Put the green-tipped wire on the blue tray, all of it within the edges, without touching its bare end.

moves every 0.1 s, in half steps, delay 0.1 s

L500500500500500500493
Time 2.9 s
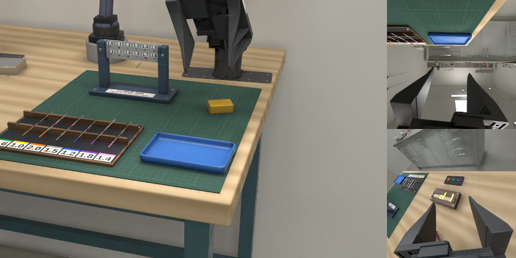C526 R351572495533554422406516471075 L508574452478549416592483466075

L494498506502500500500
L486492514504498500492
L474490524512498500500
L464490532524496500493
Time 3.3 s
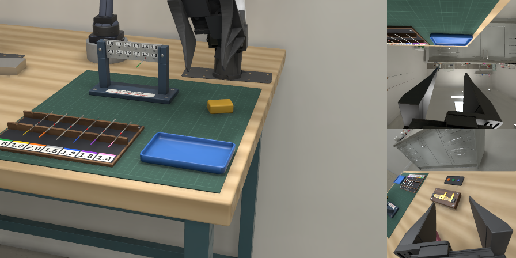C526 R351572495533554422406516471075 L506573454478551417593484466060

L458490538532494500500
L454490542536494500493
L452494544538494500500
L450498546540494500492
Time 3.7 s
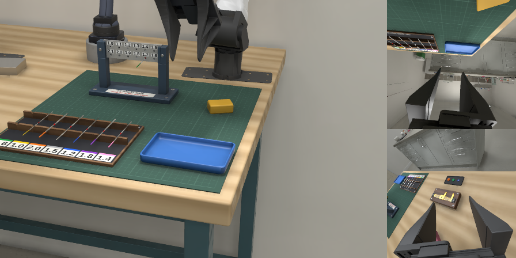C526 R351572495533554422406516471075 L498571461480568429594491466046

L452500546540494500500
L452500548542494502493
L450500548540494502500
L448502548540494500493
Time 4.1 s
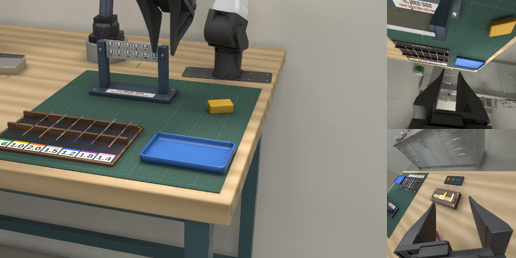C526 R351572495533554422406516471075 L488572471482585450595501469031

L450506546536496500500
L454510540528496500500
L464512532518498500500
L476512520
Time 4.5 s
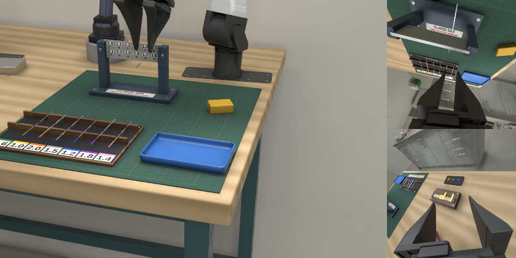C526 R351572495533554422406516471075 L479573479484594470596508472024

L488508508
hold
L498502502500500498500
hold
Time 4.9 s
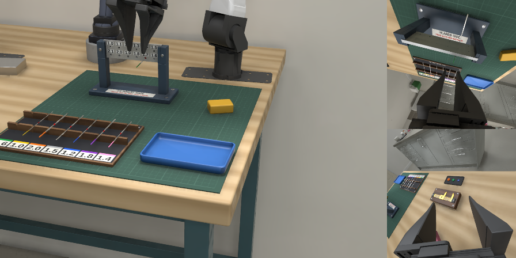C526 R351572495533554422406516471075 L477574481484594471596508472024

hold
L500508502500498500500
L500520506498498502500
L500528508
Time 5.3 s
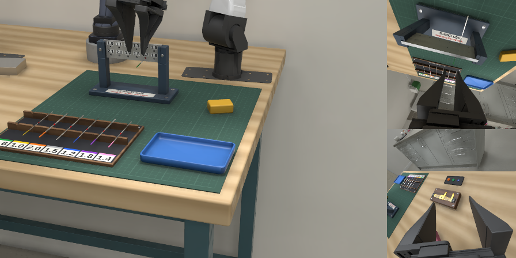C526 R351572495533554422406516471075 L477575481484594471596508473024

L500530508498498500495
L498526504
L500522502500498500500
L502514500
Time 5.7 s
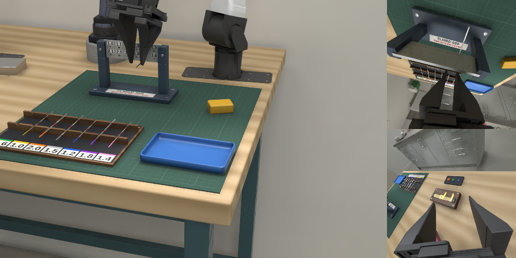C526 R351572495533554422406516471075 L477581482484594470596508474019

hold
hold
hold
L502504500502500500491
L502504498502500500481
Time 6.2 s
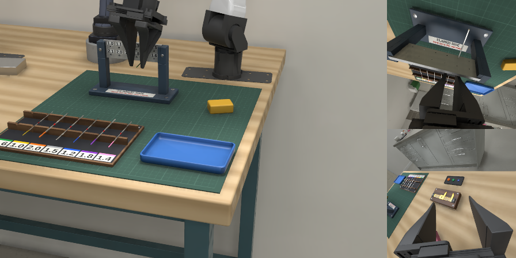C526 R351572495533554422406516471075 L477582482484594470596508474019

L502504498
hold
L500498498492500502500
L498494494486500504500
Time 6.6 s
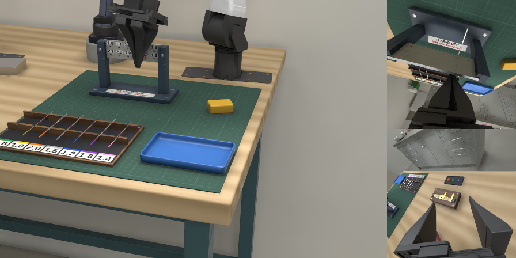C526 R351572495533554422406516471075 L478582482484594471596508474000

L498494486488500504500
L496498476494500502500
L488498462
L486500446
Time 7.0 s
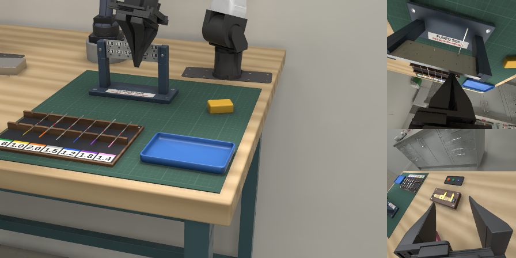C526 R351572495533554422406516471075 L477581480482592465596508473000

L484502438
L484502438
L488500452
L492500466
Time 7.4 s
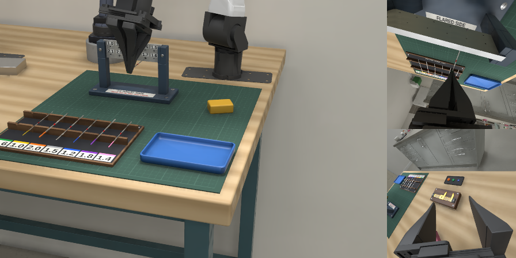C526 R351572495533554422406516471075 L474581471482592465596509473000

hold
L496498490
hold
hold
L502498484498498500500
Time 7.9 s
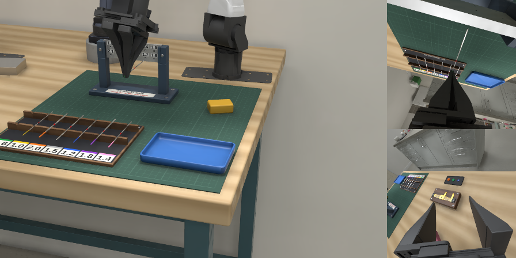C526 R351572495533554422406516471075 L474582467483592465596508474000

L510500472500494500500
L520498458498484500500
L530498448496472500500
L536498444496466502500
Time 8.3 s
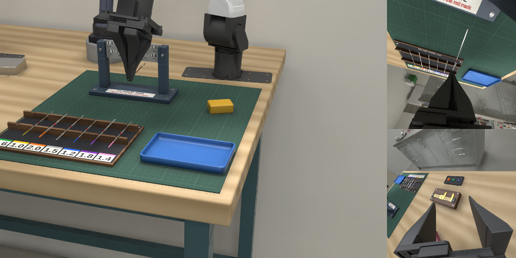C526 R351572495533554422406516471075 L477582462486592463598507481000

L540502444496462502500
L544504446496460500500
L544506448496460500500
L544504448496460500500
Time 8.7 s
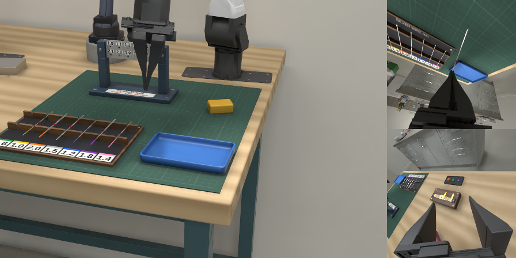C526 R351572495533554422406516471075 L485582451496591459599508507000

L542502450496460500500
L542504450496460500500
L540508452496460500500
L540512456498460500500
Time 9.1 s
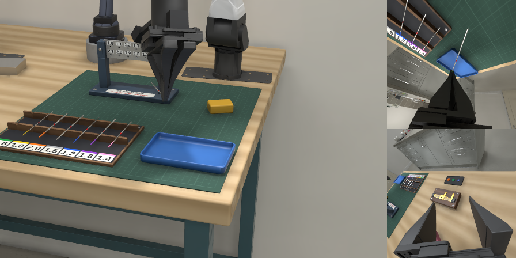C526 R351572495533554422406516471075 L493583442507590457594508533000

L540514458498460500500
L542516460496458500500
L542518460496460500500
L540518460498460500500
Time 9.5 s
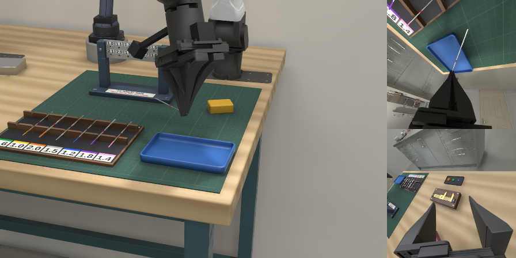C526 R351572495533554422406516471075 L501586434519589459581509557000

L536518456498462500500
L532518460496468500500
L528516464496476500500
L520514472498486500500
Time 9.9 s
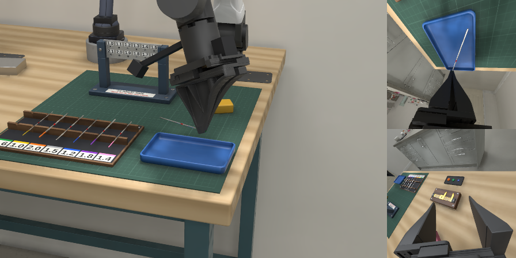C526 R351572495533554422406516471075 L507590427528589463566510575000

L512510480500492500500
L508506490
L504502494
hold
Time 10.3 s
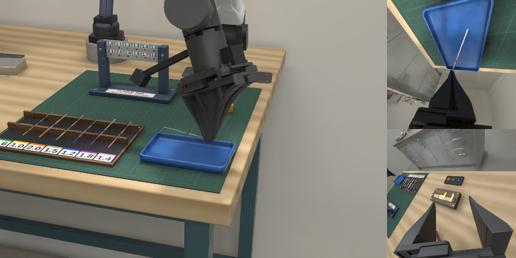C526 R351572495533554422406516471075 L510591424530589464562510578000

hold
L500516498500500500500
L498530500
L500538502500500502500
L500536502
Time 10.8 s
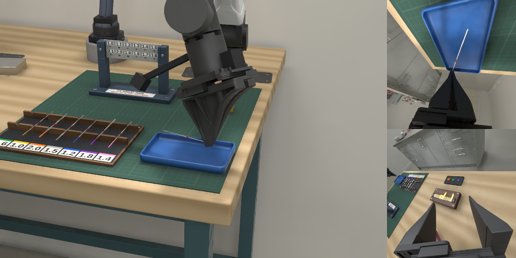C526 R351572495533554422406516471075 L509594423529589464563511577000

L498528502
L502518502
L500510502
hold
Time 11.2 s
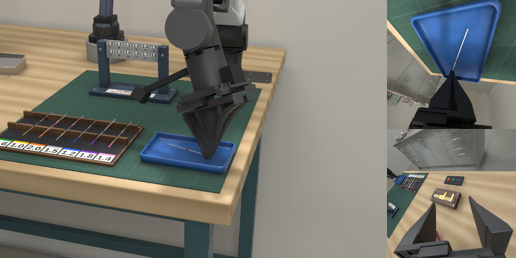C526 R351572495533554422406516471075 L509598424529589464562511577000

hold
L500506502502500500510
hold
L502504500
hold
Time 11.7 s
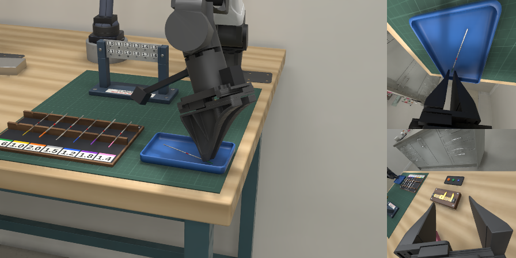C526 R351572495533554422406516471075 L509599424529589464562511577010

L500494500
L500478498500500500500
L500454504498500500539
L504428516
L508418528498500500540
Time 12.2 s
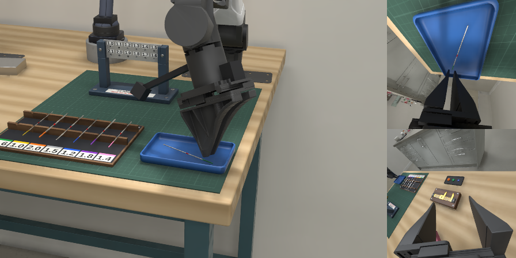C526 R351572495533554422406516471075 L509595424529589464563511577019

L506426538498500500529
L506448538500498500516
L504466528
L502482516
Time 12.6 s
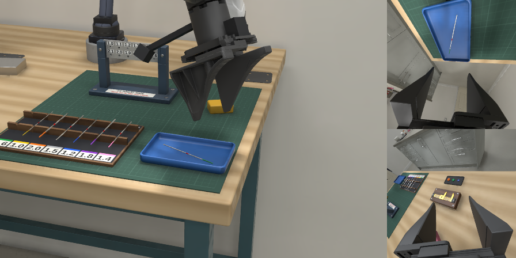C526 R351572495533554422406516471075 L510582430529589463562512577075

hold
hold
hold
hold
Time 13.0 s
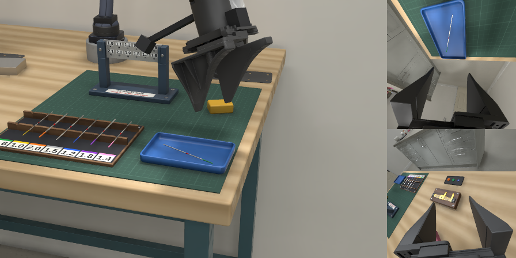C526 R351572495533554422406516471075 L511580432529589464562511578075

hold
hold
hold
hold
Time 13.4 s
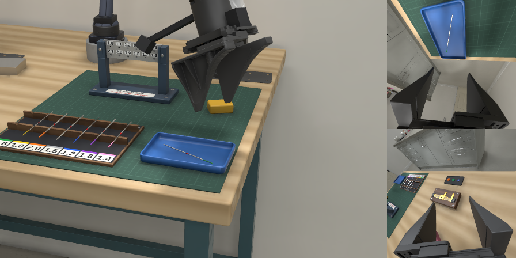C526 R351572495533554422406516471075 L510580432529589464562511578075

hold
hold
hold
hold
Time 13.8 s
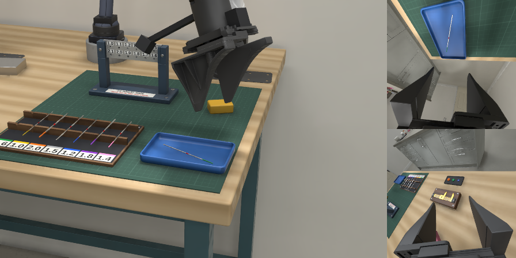C526 R351572495533554422406516471075 L510580432529589464562511578075

done
